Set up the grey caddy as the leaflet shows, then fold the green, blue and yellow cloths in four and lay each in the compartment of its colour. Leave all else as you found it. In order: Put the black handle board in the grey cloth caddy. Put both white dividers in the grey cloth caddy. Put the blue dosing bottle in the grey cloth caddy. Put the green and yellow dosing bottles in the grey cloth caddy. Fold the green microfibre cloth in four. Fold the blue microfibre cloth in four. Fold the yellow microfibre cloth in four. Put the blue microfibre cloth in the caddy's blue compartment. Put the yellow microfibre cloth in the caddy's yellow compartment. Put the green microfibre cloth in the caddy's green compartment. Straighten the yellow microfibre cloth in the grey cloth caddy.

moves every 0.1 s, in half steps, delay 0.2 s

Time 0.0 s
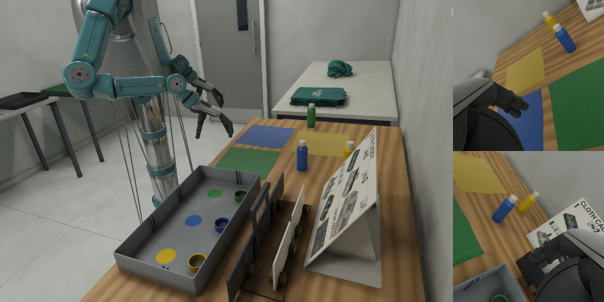C527 R477612500500600500600500500096t515488623i521606624m504606625e384550478 L467612584500600500400500500096t515512623i521394624m504394625e408572648

hold
R510494501t500506501i500494501m500494500 L509494511t500494501i500506501m500506500
R528484502t500511501i500489501m500488500 L522484529t500489501i500511501m500512500
R550474503t500511501i500488501m500488500 L537474551t500489501i500512501m500512500
R567464505t500512500i500489500m500488500 L550464569t500488500i500512500m500512500
R578458505500500497500t500512500i500489500m500488500 L557458579500500497500t500488500i500511500m500512500
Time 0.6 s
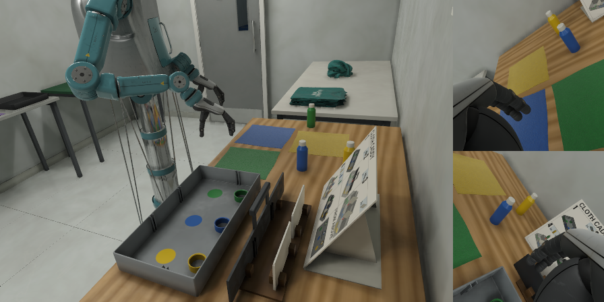C527 R481610500500600500600500501086t515496624i521596626m504598625e387550477 L470610588500600500400500500086t515504624i521404626m504403625e408572650

R581456505t500512500i500489500m500488500 L559458581t500488500i500510500m500512500e533488556
R577456507t500512500i500489500m500488500 L556458578t500488500i500511500m500512500e534484554
R572460505t500511500i500489500m500488500 L554460574t500489500i500511500m500512500e531484549
R558468503t500510500i500488500m500488500 L545466563t500490500i500512500m500512500e525484540
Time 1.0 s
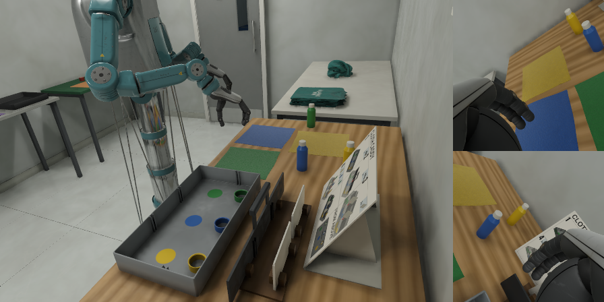C527 R497601501501600500600499500057t515511624i521582626m504583625e401552478 L482601605501600500400501500057t515489624i521417626m504417625e414570661

R541478503500500497500t500509500i500494500m500495500 L532474544501500499500t500491500i500506500m500505500
R524486501t500504500i500494500m500495500 L518486525t500496500i500506500m500505500
Rt500503500m500496500 L507494510t500497500
Rt500500499i500498500m500499500 Lt500500499i500502500m500501500
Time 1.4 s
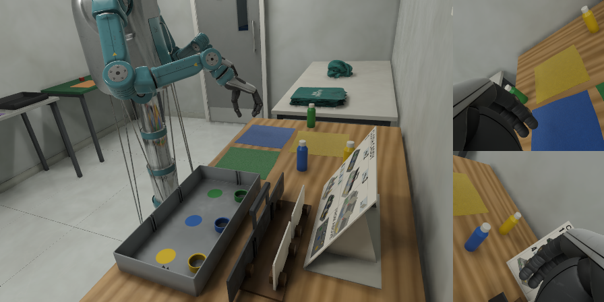C527 R508595502502600500600498501033t515523625i521571626m504571625e414553479 L491595616502600500400502500033t515477625i521429626m504429625e419567670

Rt500507499i500495499m500498499 L500500500t500493498i500505498m500502499
Rt500502500i500499500m500499500 Lt500498500i500501500m500501500
Rt500503500i500497500m500498500 Lt500497500i500503500m500502500 B500497498
Rt500499500i500502500m500500501 Lt501493499i500505499m500503499 B500490494
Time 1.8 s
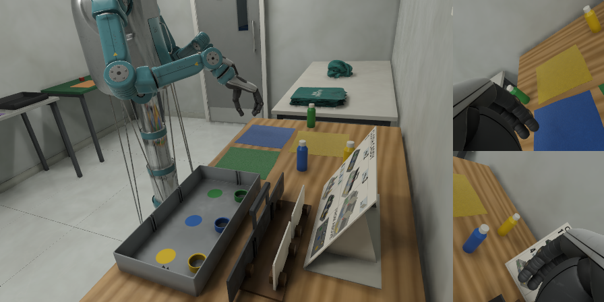C527 R509594502502600500600498501026t515526624i521566625m504568625e414553480 L491594617502600500400502500025t515473623i521434625m504432625e420567671

Lt500501500i500499500m499500500 B501481489
Lm500499501 B501471484
Rm500500499 Lt499504501m500498501 B500462478
Li500498500 B500454474
